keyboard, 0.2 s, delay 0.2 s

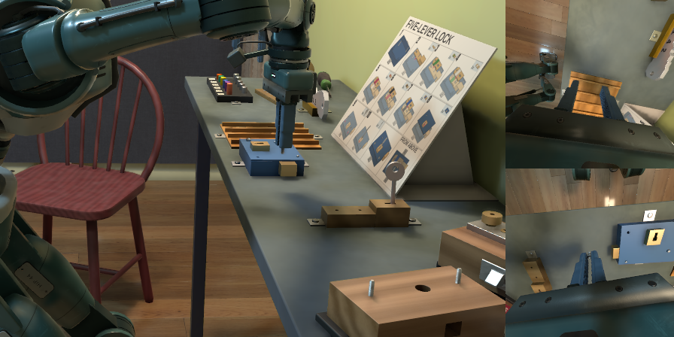R 71 352 1339, 1 100 -1, -30 1 95, 8. L 6 290 1779, 0 100 1, 99 0 16, 41. Base. Camera 438, 2 29 96, 100 -5 0

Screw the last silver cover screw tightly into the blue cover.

R> a14 f7 w28 q17 x7
